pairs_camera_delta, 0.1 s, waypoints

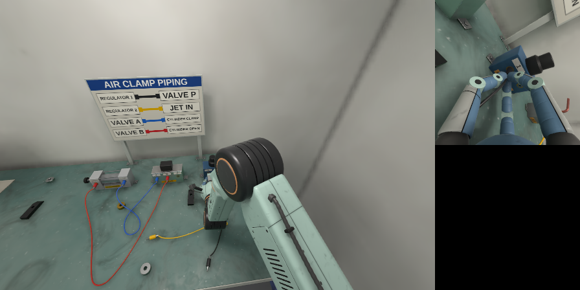R -42 164 811, -13 -38 92, 85 -52 -10, 2, tips 0 -10 147, 7 4 147, -8 3 147. Base. Head -7 38. Camera 1522, 0 -79 -61

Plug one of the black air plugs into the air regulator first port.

position x=-2 y=-10 z=+17 rotation rx=-0.1 ry=-0.5 rz=-0.4 grip=+3 thumb thumb_x=+0 thumb_y=+16 thumb_z=-8 index index_x=-18 index_y=-11 index_z=-12 middle middle_x=+19 middle_y=-10 middle_z=-12 | base forward=+0 left=+1 turn_left=+0.0 | head pan=-0.3 tilt=-0.2
